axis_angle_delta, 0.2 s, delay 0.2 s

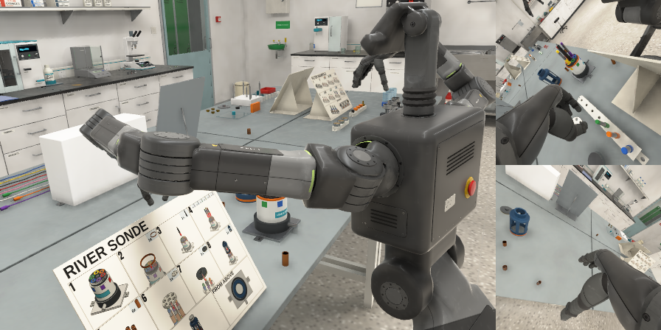R 382 -439 387, 0 0 -100, 100 0 0, 96, tips 15 -12 123, 21 106 124, 4 106 125, -13 107 122, -28 104 102. L 484 364 208, 1 0 -100, 9 100 0, 12, tips 15 -28 124, 15 -66 126, 6 -43 74, -10 -41 66, -21 -40 60. Base. Camera -345 830 626, 69 -64 -34, -69 -72 -3

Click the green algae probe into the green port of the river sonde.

right position: 0.0 0.0 -0.1; rotation: -0.93 0.34 -0.16 0.1
left position: 0.0 0.0 -1.5; rotation: 0.01 0.02 -1.00 7.0; gripper: 1.2; thumb: 0.0 0.0 0.0; index: -0.1 0.0 0.0; middle: 0.0 0.0 -0.1; ring: 0.0 0.0 -0.1; little: 0.0 0.0 0.0
base: 0.0 0.0 0.0
